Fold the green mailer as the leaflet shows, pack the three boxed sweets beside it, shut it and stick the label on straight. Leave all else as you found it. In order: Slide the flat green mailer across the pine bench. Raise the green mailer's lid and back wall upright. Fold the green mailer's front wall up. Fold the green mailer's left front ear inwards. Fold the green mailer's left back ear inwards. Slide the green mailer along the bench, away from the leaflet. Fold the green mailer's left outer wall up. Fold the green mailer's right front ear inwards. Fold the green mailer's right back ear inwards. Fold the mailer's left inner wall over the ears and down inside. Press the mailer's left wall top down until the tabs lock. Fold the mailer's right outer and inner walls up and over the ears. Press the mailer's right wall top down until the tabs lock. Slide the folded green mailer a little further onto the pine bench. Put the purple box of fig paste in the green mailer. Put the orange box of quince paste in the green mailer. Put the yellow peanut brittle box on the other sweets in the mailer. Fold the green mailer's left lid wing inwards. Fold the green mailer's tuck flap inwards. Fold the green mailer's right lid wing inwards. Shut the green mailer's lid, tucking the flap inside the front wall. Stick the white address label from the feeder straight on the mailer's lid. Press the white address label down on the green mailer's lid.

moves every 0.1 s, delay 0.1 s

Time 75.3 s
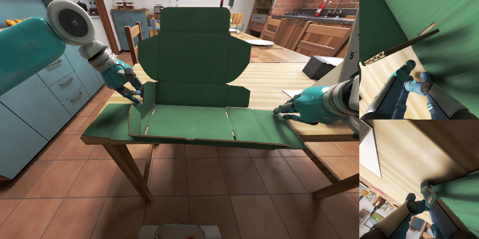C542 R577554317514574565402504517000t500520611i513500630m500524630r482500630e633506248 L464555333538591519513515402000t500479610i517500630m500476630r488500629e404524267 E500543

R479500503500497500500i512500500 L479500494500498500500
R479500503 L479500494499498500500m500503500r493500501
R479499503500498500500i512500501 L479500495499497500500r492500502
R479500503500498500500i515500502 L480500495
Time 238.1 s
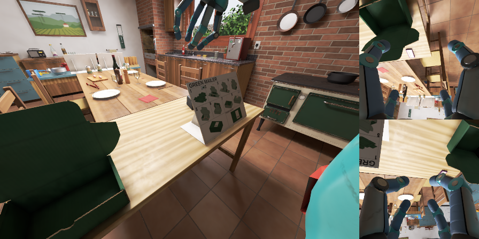C532 R506498342458588520410462480046t500470623i530500623m500530623r470500623e599466332 L386498244488588545462538416113t500564623i564500623m500437623r436500623e377470152 E462533

B499500498
B495500488
B487500471
R503498498 B480500454
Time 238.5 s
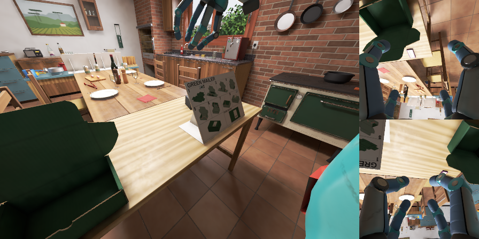C532 R506498342458589520410462480046t500470623i530500623m500530623r470500623e598466333 L386499244489589545462538416113t500564623i564500623m500437623r436500623e378470151 E462533

R505497496 L504497497 B476499442
B474498434
B474497428
B476497428
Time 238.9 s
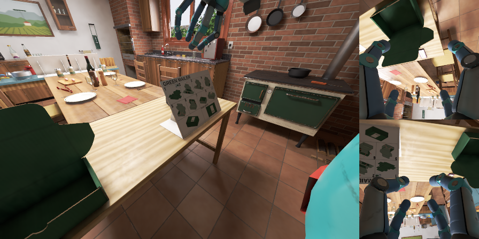C532 R506498342458588520410462480046t500470623i530500623m500530623r470500623e600466331 L386498245488588545462538416113t500564623i564500623m500437623r436500623e377470153 E462533

B481495436
B487494451
hold
R498500502
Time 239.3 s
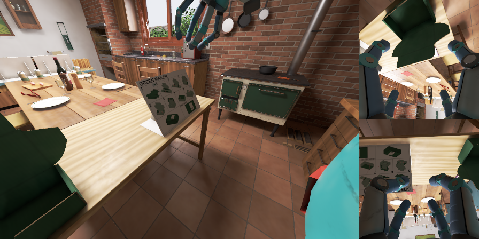C532 R506498342458588520410461480046t500470623i530500623m500530623r470500623e599466332 L386498245488588545462538416113t500564623i564500623m500437623r436500623e377470153 E462533

hold
R499498498 L500499497
hold
L501498498
